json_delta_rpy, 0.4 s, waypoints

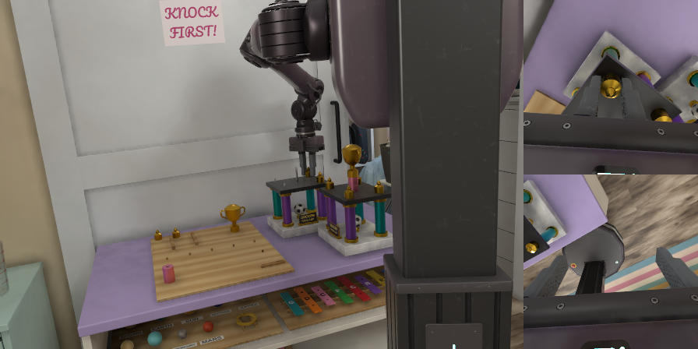R 407 -177 336, 0 0 -100, 0 -100 0, 110. L 618 216 169, 0 0 -100, -55 -84 0, 23. Base. Camera -740 181 459, 97 14 -21, 12 -99 -9

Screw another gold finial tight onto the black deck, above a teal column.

{"right": {"position": {"x": 0.1, "y": -0.2, "z": -0.4}}, "left": {"position": {"x": -0.5, "y": 0.0, "z": 0.2}, "rotation": {"roll": 0.2, "pitch": -0.4, "yaw": -39.4}, "grip": 0.35}}
